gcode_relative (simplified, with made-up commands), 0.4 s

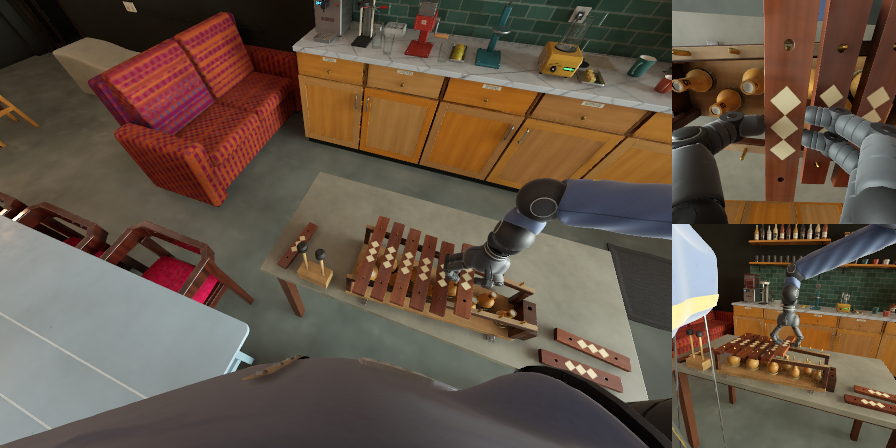R 465 -391 177, 1 1 -100, 32 95 1, 36, tips 0 -30 158, 15 29 160, -15 29 160. Base. Camera 127 -5 929, 57 4 -82, 5 -100 -1

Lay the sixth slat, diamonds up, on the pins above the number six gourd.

G91 G1 X0.6 Y0.9 Z-10.1 A0.3 B-0.2 C0.0 S21.5
